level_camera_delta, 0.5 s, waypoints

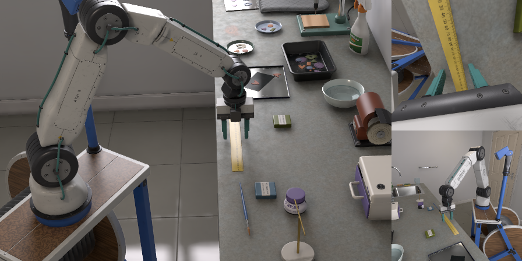R 60 1188 1633, 0 100 0, 100 0 0, 54. Camera 1209, -3 58 81, 100 5 0

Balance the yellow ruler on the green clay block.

R500510500500500500476
